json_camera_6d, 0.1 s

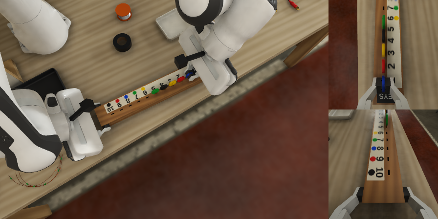R -186 22 690, 75 -19 63, 44 86 -27, 60. L 77 -104 686, -50 49 72, -45 -85 27, 4. Camera 687, -3 -29 -96
{"right": {"position": [-0.186, 0.022, 0.690], "rotation": [0.490, -0.481, -0.727, 0.442, 0.856, -0.269], "gripper": 0.060}, "left": {"position": [0.077, -0.104, 0.686], "rotation": [-0.742, 0.190, -0.644, -0.451, -0.851, 0.268], "gripper": 0.004}}

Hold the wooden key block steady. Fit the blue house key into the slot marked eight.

{"right": {"position": [-0.186, 0.022, 0.690], "rotation": [0.491, -0.481, -0.726, 0.441, 0.856, -0.269], "gripper": 0.050}, "left": {"position": [0.077, -0.105, 0.684], "rotation": [-0.742, 0.190, -0.643, -0.451, -0.852, 0.268], "gripper": 0.000}}
